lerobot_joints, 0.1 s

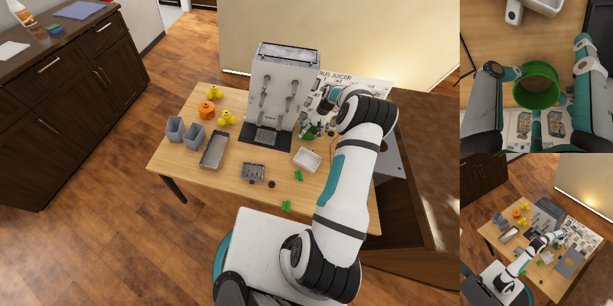R joints 5 58 66 0 55 -39, 735 -60 52, 0 0 -100, 84 55 0, 73, tips 0 -44 146, 93 -31 144, 26 36 146, -26 37 146, -90 -29 145. Torso joints 604. Base. Head 16 58. Camera 10 205 816, 51 15 -85, 28 -96 0
{"j1.pos": 5.3, "j2.pos": 58.4, "j3.pos": 66.1, "j4.pos": 0.4, "j5.pos": 55.4, "j6.pos": -38.9, "grip.pos": 46, "thumb_x.pos": 0.0, "thumb_y.pos": -43.5, "thumb_z.pos": 145.8, "index_x.pos": 93.5, "index_y.pos": -30.8, "index_z.pos": 143.7, "middle_x.pos": 26.1, "middle_y.pos": 36.3, "middle_z.pos": 146.2, "ring_x.pos": -26.4, "ring_y.pos": 36.9, "ring_z.pos": 146.1, "little_x.pos": -90.2, "little_y.pos": -29.4, "little_z.pos": 144.8, "t1.pos": 603.9, "forward.pos": 0.0, "left.pos": 0.0, "turn_left.pos": 0.0, "pan.pos": 16.0, "tilt.pos": 58.1}

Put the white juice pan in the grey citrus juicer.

{"j1.pos": 5.1, "j2.pos": 58.8, "j3.pos": 66.3, "j4.pos": -0.2, "j5.pos": 54.8, "j6.pos": -38.3, "grip.pos": 37, "thumb_x.pos": 0.0, "thumb_y.pos": -17.9, "thumb_z.pos": 136.7, "index_x.pos": 93.3, "index_y.pos": -30.7, "index_z.pos": 143.8, "middle_x.pos": 12.2, "middle_y.pos": 16.4, "middle_z.pos": 139.0, "ring_x.pos": -12.5, "ring_y.pos": 16.9, "ring_z.pos": 138.1, "little_x.pos": -90.5, "little_y.pos": -29.3, "little_z.pos": 144.5, "t1.pos": 603.9, "forward.pos": 0.2, "left.pos": 0.2, "turn_left.pos": 0.0, "pan.pos": 16.0, "tilt.pos": 58.1}
